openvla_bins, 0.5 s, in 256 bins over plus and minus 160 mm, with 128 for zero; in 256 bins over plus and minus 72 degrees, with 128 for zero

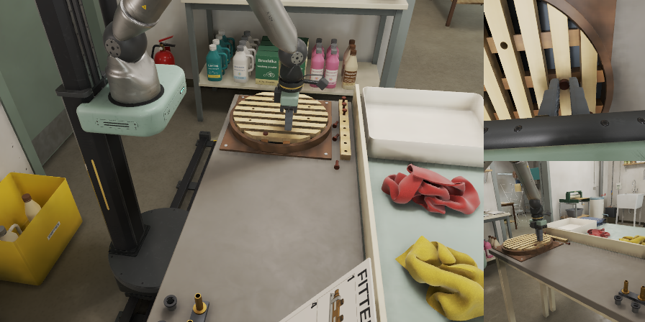R 139 -109 1163, 2 78 62, -17 61 -77, 13. Base. Camera 703, -2 -78 -62

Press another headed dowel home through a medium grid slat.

128 128 129 128 128 128 66 128 128 128
